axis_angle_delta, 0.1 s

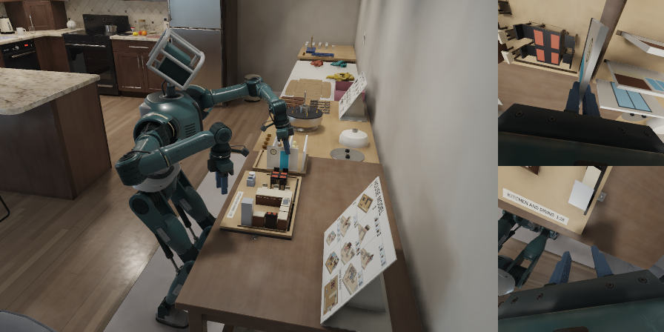R 351 -357 188, 0 1 -100, 61 -79 -1, 39. L 537 79 155, 26 1 -97, 0 100 1, 7. Base. Camera 673 -1444 855, -18 87 -46, 98 21 1

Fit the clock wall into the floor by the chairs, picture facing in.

right position: 0.0 0.0 0.0
left position: 0.2 0.1 -0.5; rotation: -0.16 0.99 0.00 1.6; gripper: 0.5
